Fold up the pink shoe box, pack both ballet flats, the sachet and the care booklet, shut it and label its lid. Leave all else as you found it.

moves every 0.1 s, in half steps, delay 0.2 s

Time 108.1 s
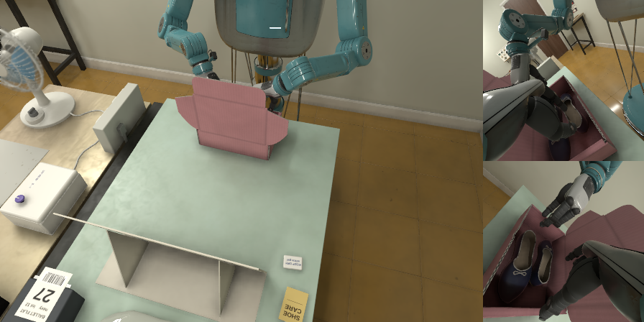C551 R478684452489597480571493430071t515488623i515606623m507543574e434657539 L514684457497600510596505471017t515476624i516431625m506457574e589654487

Lt500507502i500490502m499500507
Lt500520502i501481501m498488532
Lt500528500i504472499m497459547
Lt500527497i504474497m498446538
Lt500518497i504484498m500455517
Lm501474503
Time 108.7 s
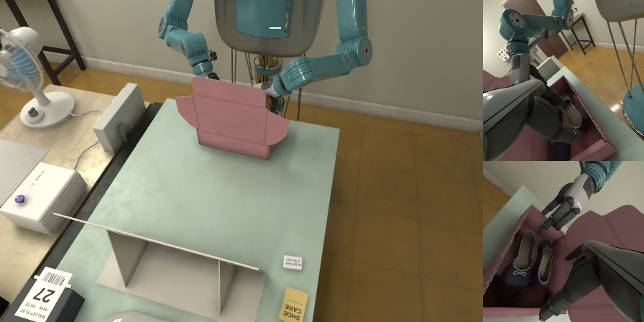C551 R478684452489597480571493430071t515488623i515606623m507543574e434657539 L514684457497600510596505471066t515499626i518405626m504432618e589654487

Lm501488500
Li501499500
hold
hold
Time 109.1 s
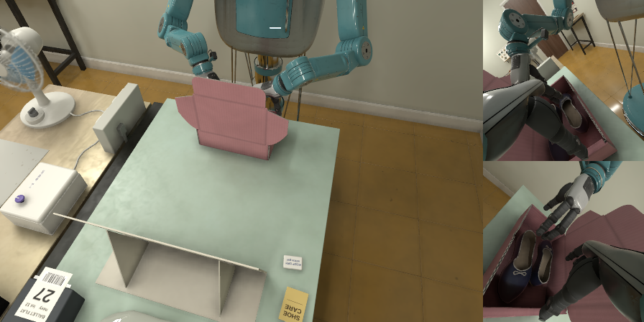C551 R478684452489597480571493430071t515488623i515606623m507543574e434657539 L514684457497600510596505471096t515512623i521396625m504396626e589654487

R500492500504504498500t500504501i500489502 L502486502498488500500t500496501i500505501m500504500
R502482502508508495500t500509501i500484501 L506474504496474498500t500490501i500511501m500509499
R504476506508508495500t500513501i500484496 L516472497496468498500t500487501i500514501m500511500
R507476511508508495500t500512499i500488489 L527478486496470498500t500487500i500511500m500512500
